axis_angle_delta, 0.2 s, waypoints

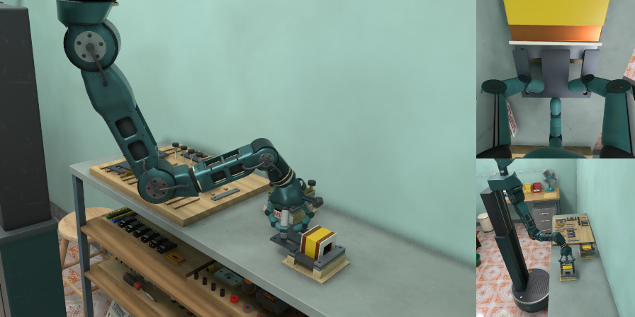R 481 -230 46, 2 -5 -100, -93 37 -4, 33, tips 0 -29 138, 26 15 137, -14 8 136. Base. Camera -315 -943 665, 61 71 -36, 77 -64 5

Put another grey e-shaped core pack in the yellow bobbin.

position: 0.3 -1.1 -0.3; rotation: -0.33 -0.48 -0.82 1.7; gripper: 1.9; thumb: 0.0 2.0 -1.5; index: -2.2 -1.6 -1.7; middle: 1.6 -1.1 -1.2
base: 0.0 0.0 0.0
